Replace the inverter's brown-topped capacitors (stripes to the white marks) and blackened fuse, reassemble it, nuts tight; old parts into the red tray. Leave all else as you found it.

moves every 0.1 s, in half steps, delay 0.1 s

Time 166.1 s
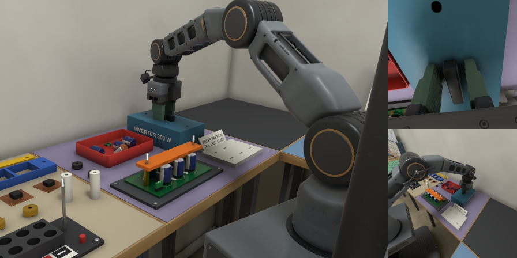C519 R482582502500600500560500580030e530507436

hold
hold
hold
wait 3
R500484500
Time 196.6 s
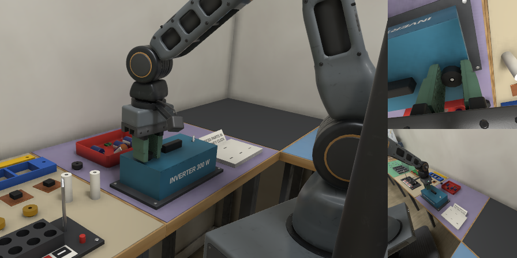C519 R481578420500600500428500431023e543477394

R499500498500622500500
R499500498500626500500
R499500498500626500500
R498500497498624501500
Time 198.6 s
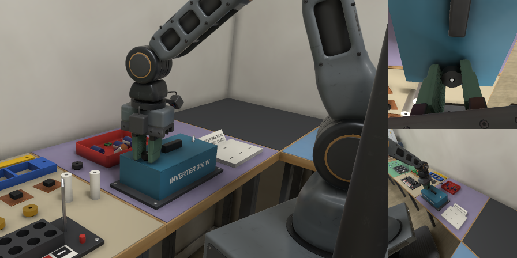C519 R481579420500600500588499453023e543477394

R499500503501624502500
R498500501501620502510
R500500500501600502509
R500500500501576502500
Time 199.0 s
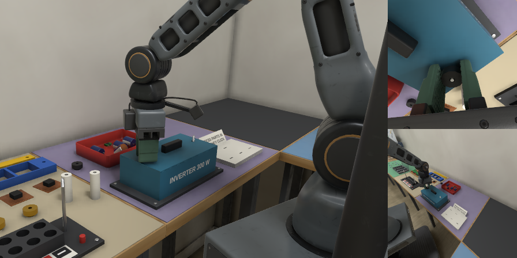C519 R481579420501600499519499402023e543477394

R500500500501542502500
hold
hold
hold
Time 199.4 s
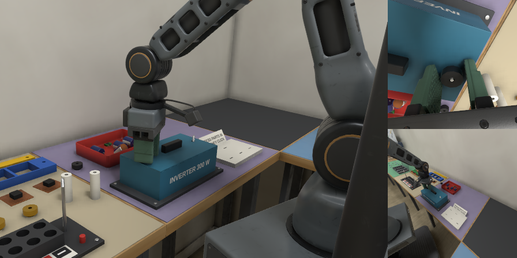C519 R481579420500600500484500401032e543477394

R500498500500500500500
hold
R500500500
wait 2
R500500500500474500500
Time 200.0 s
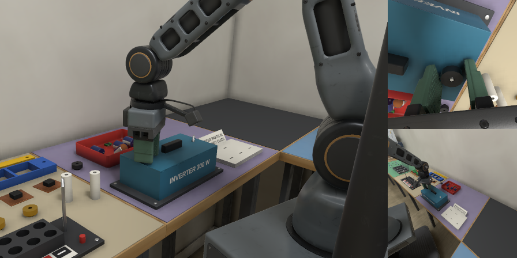C519 R481579420500600500484500401032e543477394

R500500500502444499500
R500500500502414499500
R500500500500396500500
R501500502499386498500
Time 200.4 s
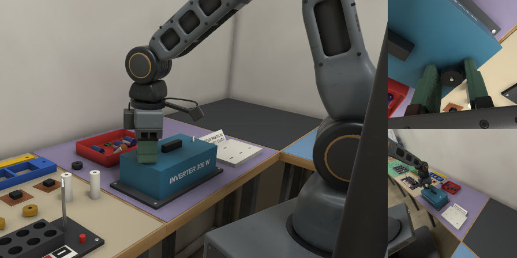C519 R480579420500600500529500404032e543477394

R501500502499382498500
R500500500500380500500
R500500500500384500500
R500500500500382500500
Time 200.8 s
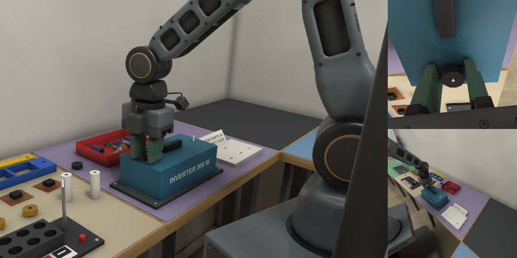C519 R481579420500600500591500459032e543477394

R500500500502382499500
R500500500502382499500
R500498500499382498500
R500500500499382498500
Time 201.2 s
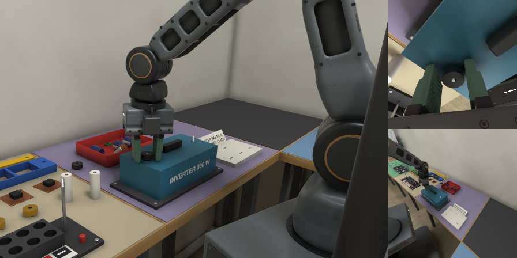C519 R481579420500600500591500542032e543477394

R500500500500382500500
R500500500500380500500
R500500500502382499500
R500500500502384499500
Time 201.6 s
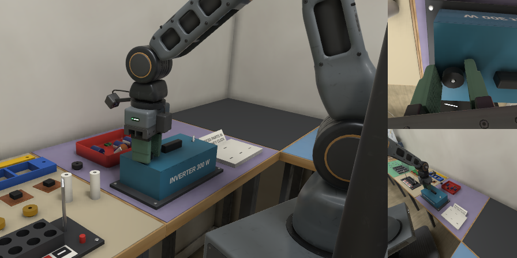C519 R481579420500600500528500596032e543477394

R500500500499382498500
R501500502499382498500
R501500502500380500500
R500500500500384500500
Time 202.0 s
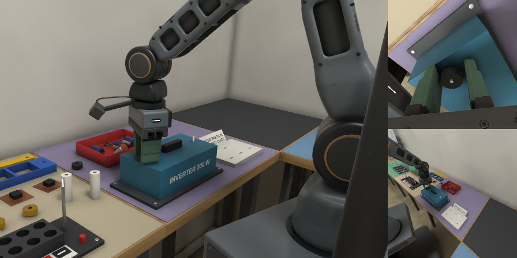C519 R481579420500600500445500584032e543477394

R500500500500388500468
R500500500502402499500
R500498500502430499500
R500500500500484500500
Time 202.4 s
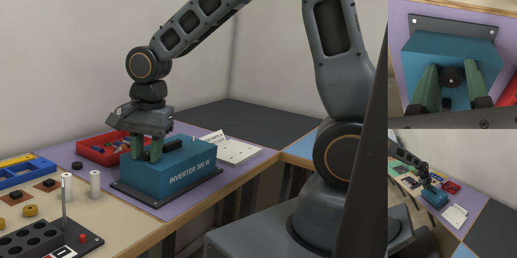C519 R481579420500600500403500525032e543477394

R500500500498538501500
R498500501501582502500
R498500501501606502500
R498500501501616502500
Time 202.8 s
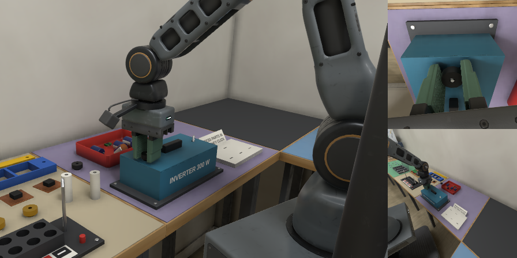C519 R481579420501600500417500555023e543477394

R498500501501616502500
R498500501501618502500
R498500501501616502500
R498500501501618502500
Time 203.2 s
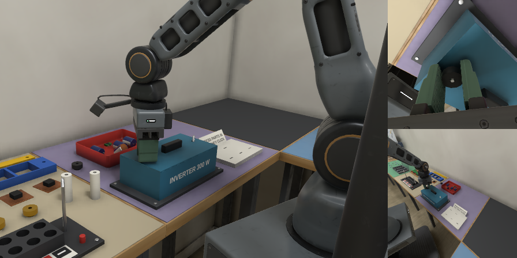C519 R481579420500600500487500599023e543477394

R498500501501616502500
R498500501501616502500
R500500500501618502500
R499500498499618503500
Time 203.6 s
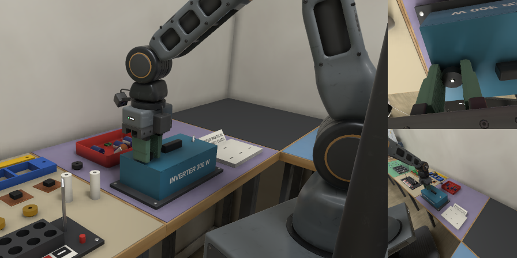C519 R481579420501600500565500576023e543477394

R497500499499618503500
R497500499499618503500
R497500499499618503500
R497500499499622503500
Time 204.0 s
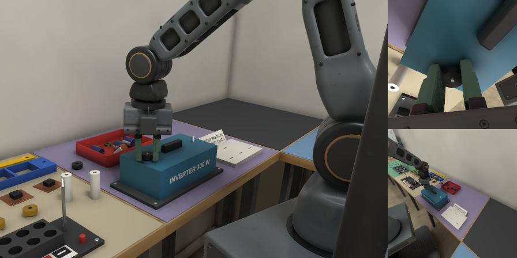C519 R481579420501600500600499502023e543477394

R497500499501620502500
R497500499501604502500
R497500499499578503500
R498500501498544501500
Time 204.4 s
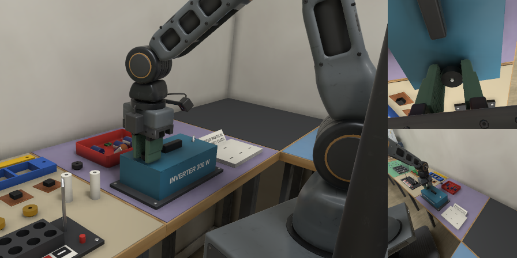C519 R481579420500600500575500433024e543477394

R499500503500518500500
hold
hold
R498500501501528502500
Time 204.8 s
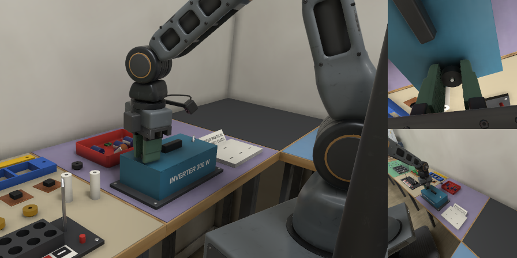C519 R481579420500600500566500425023e543477394

R498500501501550502500
R498500501500548500500
R500500500500534500510
hold
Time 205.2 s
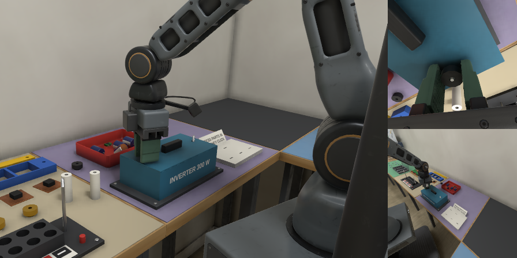C519 R481579420501600500545500411024e543477394

hold
hold
R501500502500504500500
hold
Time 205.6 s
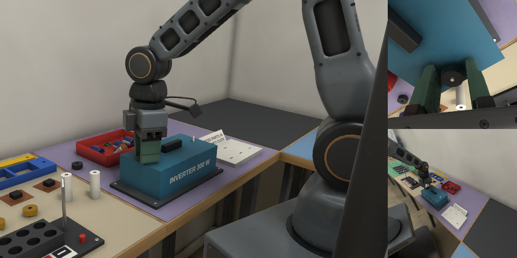C519 R481579420500600500541500409034e543477394

R500500500
hold
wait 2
R500484500500498500500
R495470503500492500504
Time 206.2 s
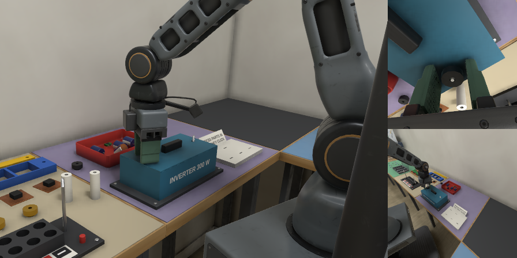C519 R481579420500600500540500408034e543477394

R475462513500466500500
R452468525500438500500
R436488533500416500500
R429504537500406500500
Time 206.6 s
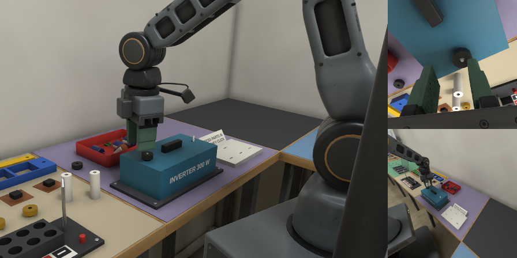C519 R475572422500600500561500421038e542477395

R426516537500400500500
R426520537500398500500
R426522537502398499500
R427522538500400500500
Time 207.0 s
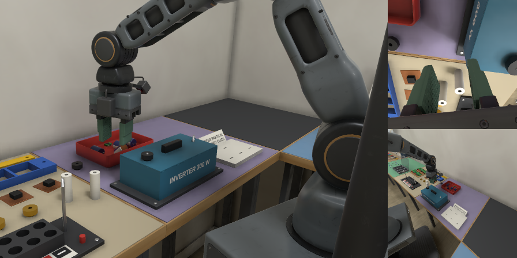C519 R460574430500600500598500480038e529485400

R427522538500398500500
R427524538500400500500
R436528533500410500500
R446534527501422502500
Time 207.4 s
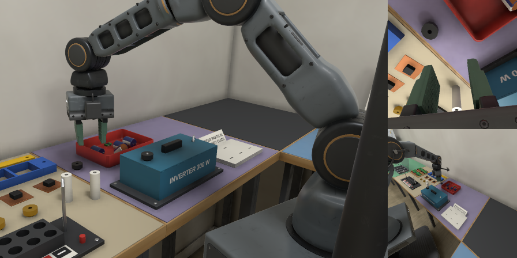C519 R444579438501600500587500550038e516497406

R466532517501450502500
R485526507501476502500
R497514502
hold
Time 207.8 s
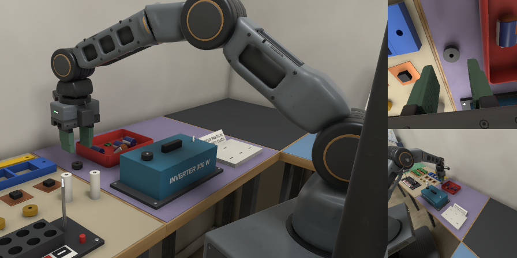C519 R437585442500600500561500579038e509506409

hold
hold
R500512500
R499528498
R499544498
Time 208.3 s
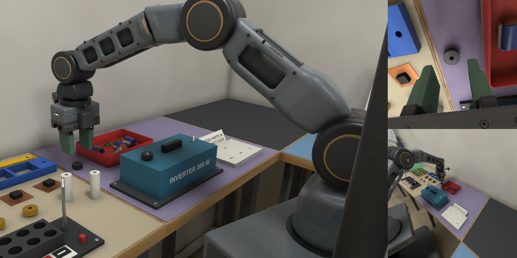C519 R436587442500600500560500580038e509506410

R499548498
R500542500
R500526500
hold
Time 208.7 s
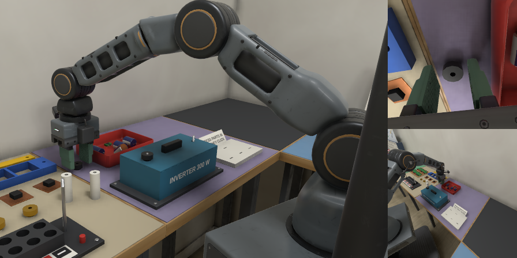C519 R436596442500600500560500580038e507510410

R500502500
R500500500500500500476
hold
hold
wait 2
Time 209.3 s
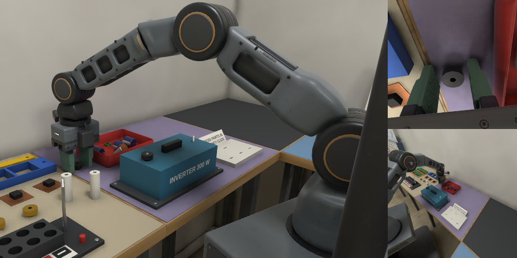C519 R436598441500600500560500580038e506510411

hold
hold
hold
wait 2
R501482502500498500500
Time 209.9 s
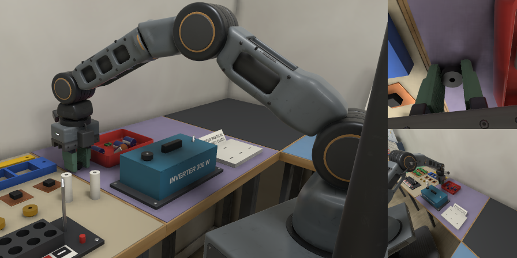C519 R436598441500600500560500580024e506510411

R506460501500488500500
R524434504500458500500
R545422507499424498500
R566424511499400498500
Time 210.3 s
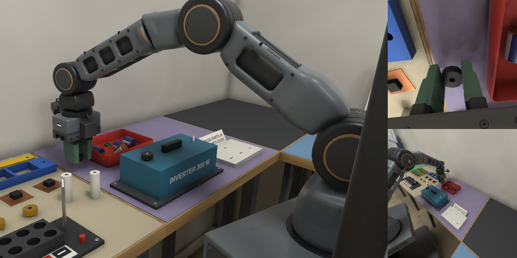C519 R438591442500600500549500587024e509506410

R580440511501392497500
R591452514501388497500
R597462515501388497500
R599470516499388498500
